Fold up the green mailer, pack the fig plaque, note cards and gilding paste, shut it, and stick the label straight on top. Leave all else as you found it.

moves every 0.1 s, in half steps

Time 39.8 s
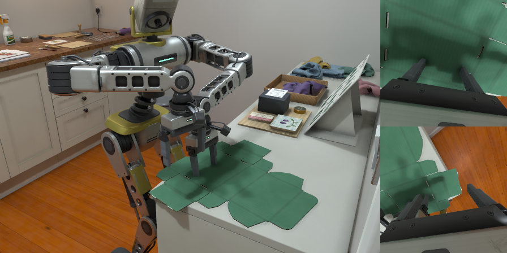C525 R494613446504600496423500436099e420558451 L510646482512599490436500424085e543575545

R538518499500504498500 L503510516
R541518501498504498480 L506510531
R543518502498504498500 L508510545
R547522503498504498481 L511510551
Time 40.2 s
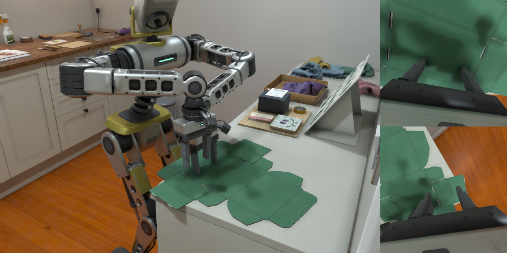C525 R503616446505600495422501438060e428559451 L511646487512599490435500424085e547574548

R547524502500504498500 L511510551e534490528
R547522502500504498483 L510510553
R545520502498504498500 L510510553
R543518502497504496486 L510510553
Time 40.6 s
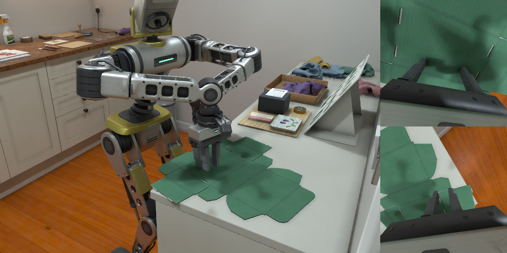C525 R513621447506600494420501440024e438560451 L513646497512599490435500424085e553571554

R539518501 L511510551
R535516502500502498490 L511510549
R531514502498502498500 L508510545
R525512502498502498500 L507510537
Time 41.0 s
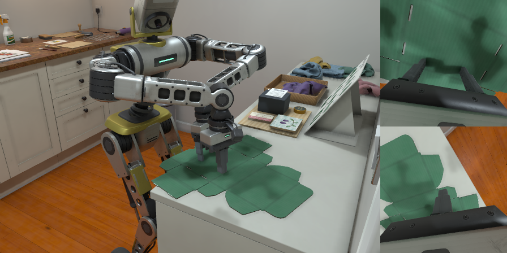C525 R520625447507600493419502442000e445562452 L515646506512599490435500424084e558570559

R514506499 L504510524
R506502499 L502510512
hold
L501510506
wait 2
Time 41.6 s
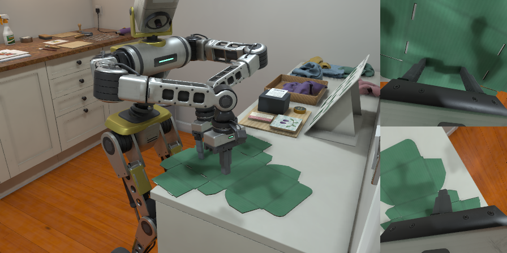C525 R522626447507599493419502442000e446563453 L515646509512599490435500424085e559570561

L501510506500498500500
R500498502
hold
R500500500
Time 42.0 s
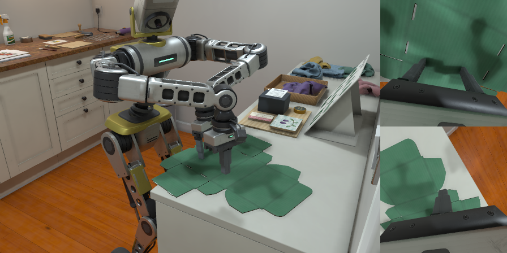C525 R522625447507599493419502442000e446562453 L515646509513599489435500424084e559570561

hold
hold
R534516473496494501500 L501518506
R567532445492486501500 L501524506
R578544439491484504500 L501526506
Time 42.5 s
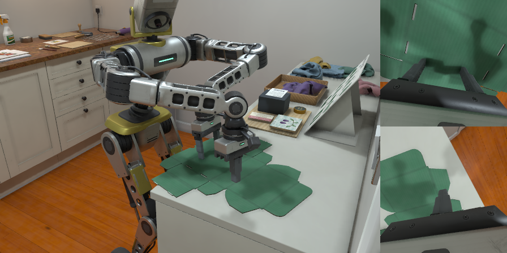C525 R531630440507599489422499437000e454565455 L515646509513599489435500424084e559570561

R575546442490484502500
R566550447492486501500
R551560456494488501500
R535564471496492499500
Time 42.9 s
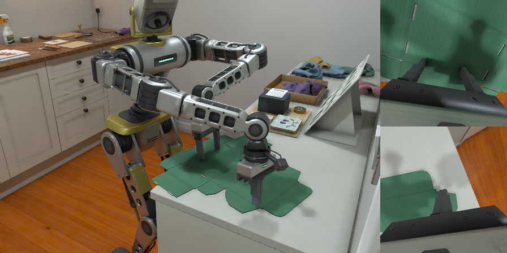C525 R543641430507599486429495430000e472575465 L515646509513599489435500424084e559570560

R518552487
R504532499
R492516510498500500500
R486506515
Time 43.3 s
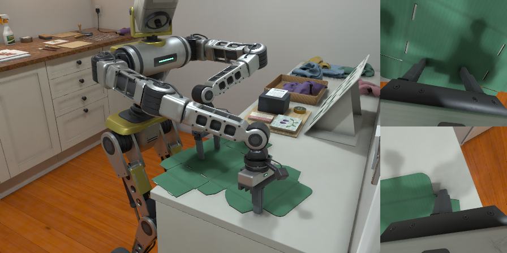C525 R543646430508598484429494430000e475579468 L515646509513599489435500424084e559570560

R488500512
R492492510
R496482509505500503500
R496474511507500503500
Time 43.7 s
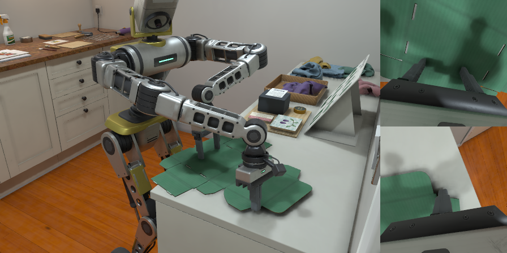C525 R542643430508598484429494430000e472577465 L515646509512599489435500424085e559570561

R496466513507498505500
R495460515509498504500
R489456520509500504500
R484450525509500504500
